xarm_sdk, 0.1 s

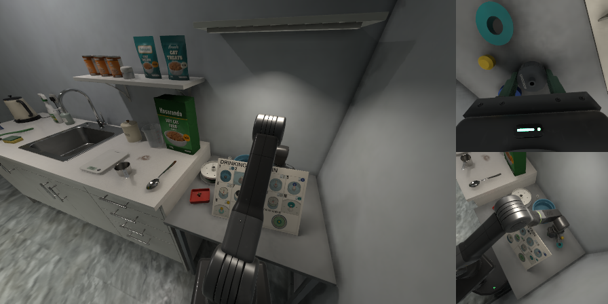R 631 -262 18, 0 0 -100, -76 64 0, 56. Base. Camera -79 3 720, 82 4 -57, 5 -100 0
arm.set_servo_cartesian([630.6, -262.3, 18.3, -179.8, -0.1, -130.2])
arm.set_gripper_position(431)
base.move(0.0, 0.0, 0.0)

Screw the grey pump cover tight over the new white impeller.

arm.set_servo_cartesian([631.5, -261.1, 27.1, -179.7, -0.1, -130.1])
arm.set_gripper_position(354)
base.move(0.1, -0.1, 0.0)
